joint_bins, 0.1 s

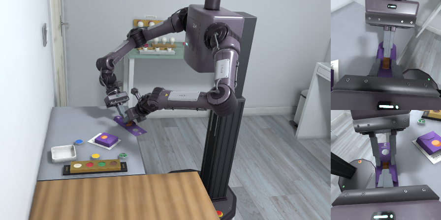R joints 62 24 -85 71 -61 21 -163, 445 30 27, -31 64 -71, 90 44 0, 0. L joints 32 57 -67 112 -30 -13 -130, 430 65 34, 31 -64 -71, -90 -44 0, 31. Torso joints 754. Base. Camera 708 1441 778, -28 -85 -44, -96 27 8

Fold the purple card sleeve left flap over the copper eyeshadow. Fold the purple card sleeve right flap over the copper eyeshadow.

128 128 128 128 128 128 128 65 128 128 128 128 128 128 128 88 128 128 128 128
